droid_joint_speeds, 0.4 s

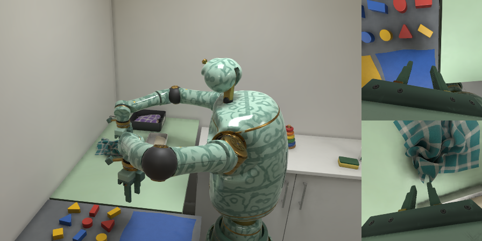R joints 98 31 -93 73 -123 100 17, 612 -208 57, 0 0 -100, -10 -99 0, 27. L joints 135 55 -127 125 -105 84 22, 429 247 124, 1 -1 -100, -29 -96 1, 46. Torso joints 229. Base. Camera 128 1188 857, 13 -91 -40, -99 -15 3

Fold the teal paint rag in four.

[-0.14, -0.05, 0.00, -0.10, -0.02, -0.14, 0.02, 0.75, 0.00, 0.00, 0.00, 0.00, 0.00, 0.00, 0.00, 0.58, 0.000, 0.000, 0.000, 0.000]
